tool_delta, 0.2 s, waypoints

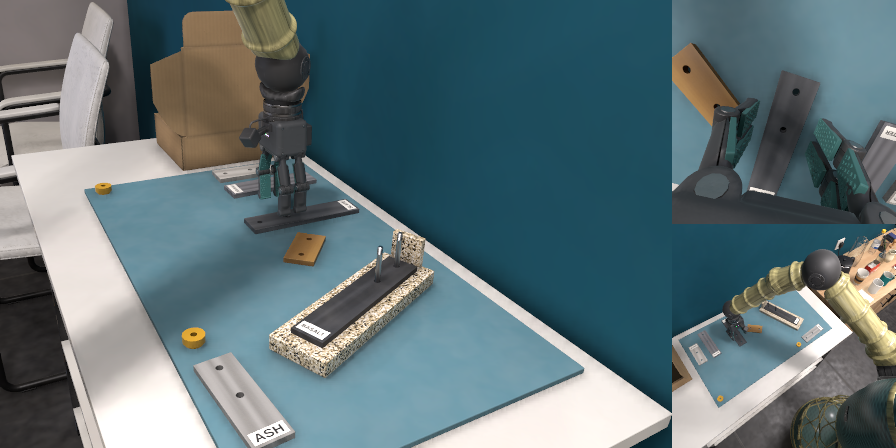R -72 454 1008, 1 100 -1, -51 1 86, 67. Base. Camera 515, 2 45 89, 100 -5 0

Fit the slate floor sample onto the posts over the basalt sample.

R502504532500500500500 B500500500
